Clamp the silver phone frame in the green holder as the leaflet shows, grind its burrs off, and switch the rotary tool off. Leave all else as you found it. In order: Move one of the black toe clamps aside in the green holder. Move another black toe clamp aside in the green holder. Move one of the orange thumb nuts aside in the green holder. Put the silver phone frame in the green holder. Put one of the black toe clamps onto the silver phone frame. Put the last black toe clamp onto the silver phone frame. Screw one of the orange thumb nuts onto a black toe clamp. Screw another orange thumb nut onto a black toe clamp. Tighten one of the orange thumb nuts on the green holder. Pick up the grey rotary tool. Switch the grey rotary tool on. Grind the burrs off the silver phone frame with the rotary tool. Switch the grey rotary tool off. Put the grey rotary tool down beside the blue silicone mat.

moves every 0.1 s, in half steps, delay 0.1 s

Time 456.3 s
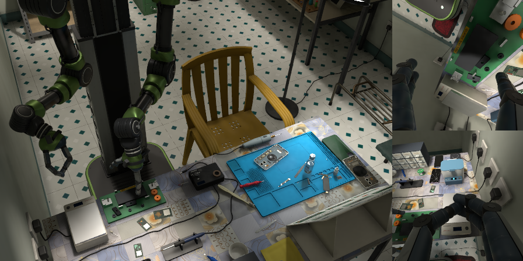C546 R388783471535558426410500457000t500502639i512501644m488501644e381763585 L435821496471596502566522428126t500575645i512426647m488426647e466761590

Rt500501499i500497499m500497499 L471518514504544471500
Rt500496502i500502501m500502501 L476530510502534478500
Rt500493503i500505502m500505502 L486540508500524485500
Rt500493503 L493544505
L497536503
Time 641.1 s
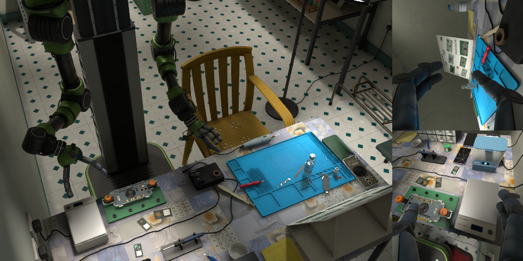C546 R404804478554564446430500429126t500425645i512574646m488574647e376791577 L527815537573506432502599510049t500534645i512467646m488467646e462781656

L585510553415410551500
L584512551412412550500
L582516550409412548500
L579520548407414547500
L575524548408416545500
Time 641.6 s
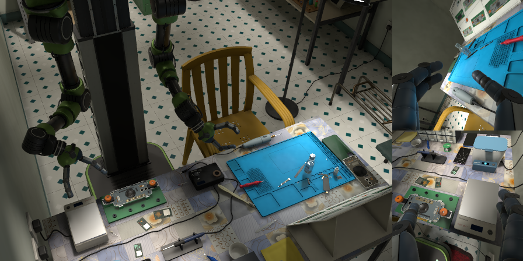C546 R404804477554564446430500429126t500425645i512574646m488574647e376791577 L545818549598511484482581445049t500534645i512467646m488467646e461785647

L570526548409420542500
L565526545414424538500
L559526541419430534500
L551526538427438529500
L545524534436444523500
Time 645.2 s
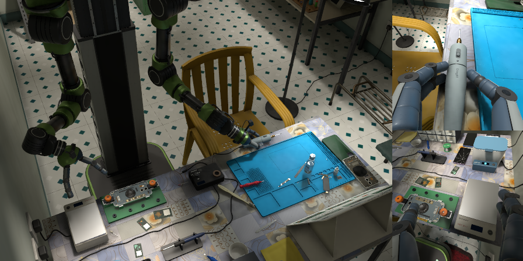C546 R404804477554564446430500429126t500425645i512574646m488574647e376791577 L573843569573560533542500409030t500523646i512478647m488475646e464791624

Lt500488495i500509497m500509497
Lt500475489i500519493m500519494
Lt500467482i500526488m500526489
Lt500469484i500526489m500526490
Lm500527490
hold
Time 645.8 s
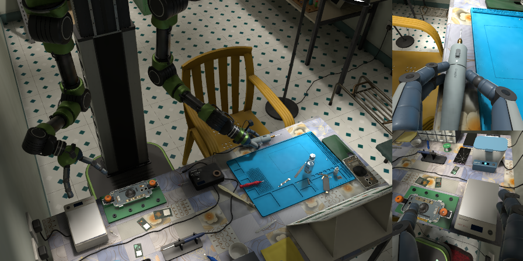C546 R404804477554564446430500429126t500425645i512574646m488574647e376791577 L573843569573560533542500409025t500520644i512479646m488476646e464791624

Lm500527489
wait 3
L500496500
L500492500
L500484500
L499476503
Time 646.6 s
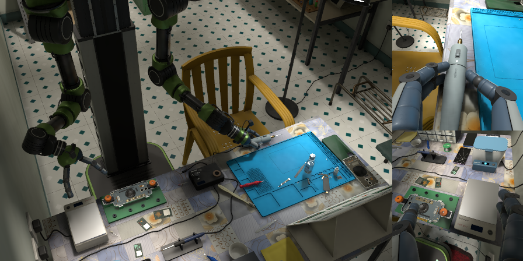C546 R404804477554564446430500429126t500425645i512574646m488574647e376791577 L574843569573560533542500409025t500520644i512479646m488476646e464791624

L499466503
L499460503
L498468501
L498480501t500471486i500527489
hold
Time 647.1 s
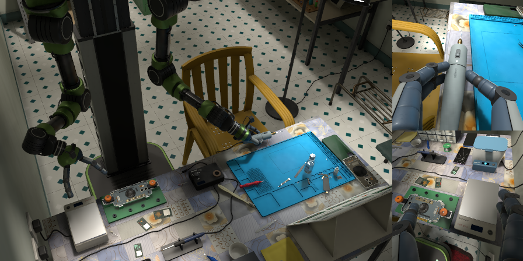C546 R404804477554564446430500429126t500425645i512574646m488574647e376791577 L574837569573560533542500409025t500520644i512479646m488476646e463790625

hold
hold
hold
hold
L483478496497504497500
L464458486496510495500
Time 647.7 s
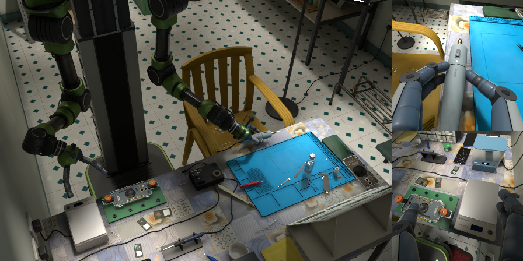C546 R404804477554564446430500429126t500425645i512574646m488574647e376791577 L573836569573560533542500409025t500520644i512479646m488476646e463790625

L438438473497520497500
L416430462502530499500
L397436450511542506500
L382450441520554512500
L373462434526564516500
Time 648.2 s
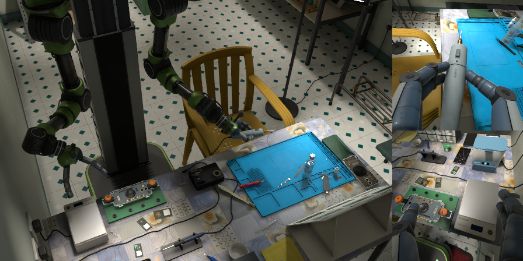C546 R404804477554564446430500429126t500425645i512574646m488574647e376791577 L559824562578560520525501403025t500520644i512479646m488476646e458788634

L369472433526570518500
L369476433526574518500
L372482436526576516500
L375486439523578515500
L376490441520578513500
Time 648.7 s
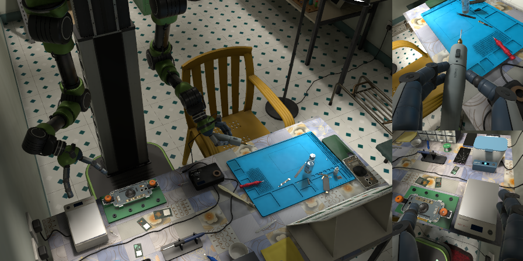C546 R404804477554564446430500429126t500425645i512574646m488574647e376791577 L533819548574566494475519405025t500520644i512479646m488476646e459785645

L377494445518580512500
L380498446514580509500
L381502448513582510500
R503500503 L381504450508582510500t500472487i500527488m500528488
R519504510 L381506450504582511500
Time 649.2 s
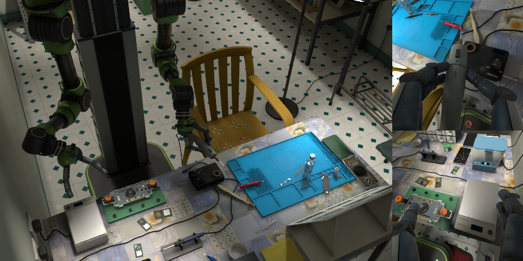C546 R404804477554564446430500429126t500425645i512574646m488574647e376791577 L506819535556574462425526440025t500520644i512479646m488476646e464785649

R538506520500498500500 L383506449500582511500
R551510527500496500500 L383506449494582513500
R559510530500494500500 L385506448491580514500
R562510532501494502500 L386508450489578517500
R562510532 L390506451486576518500
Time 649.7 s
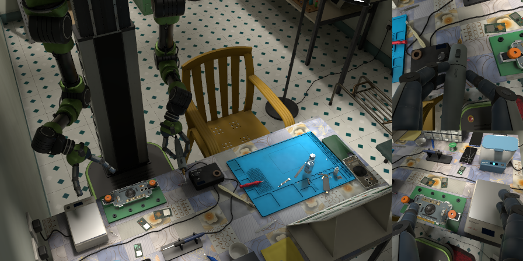C546 R413806481555565447431500427126t500425645i512574646m488574647e375791581 L484820525525576440403519484025t500520644i512479646m488476646e466786645

R562510532503496501500 L398506454484572519500
R559510530502496499500 L406506457482566520500
R559512530502494499500 L416506462482558520500
R559512530500494500500 L424506465484550519500
R559510530500494500500 L436504469486544518500
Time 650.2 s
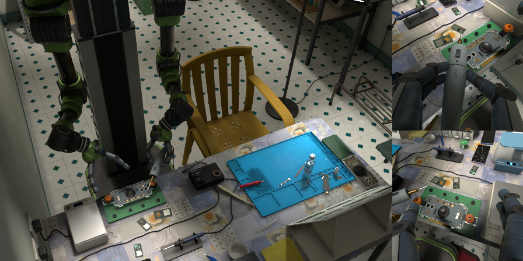C546 R427809488556566450434500425126t500425645i512574646m488574647e371790586 L462822515482568429405507531025t500520644i512479646m488477646e470790633

R557510529501496502500 L447504474488536518500
R549508526 L456502481491530514500
R540506521500496500500 L464502486492524512500
R526504516 L477500492
hold
